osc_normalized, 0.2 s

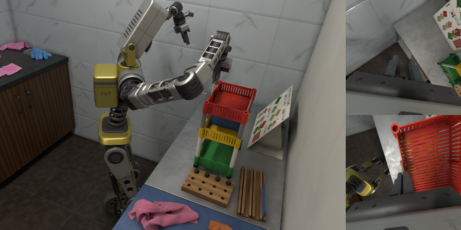R 427 -177 416, 10 15 -98, 84 -55 0, 3. L 406 331 443, 41 8 -91, 18 -98 0, 30. Base. Camera -34 -1286 936, 21 83 -52, 98 -19 9

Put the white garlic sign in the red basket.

[-0.006, -0.004, -0.006, 0.000, 0.000, 0.000, 1.00, 0.000, 0.000, 0.000, 0.000, 0.000, 0.000, 0.46, 0.000, 0.000, 0.000]
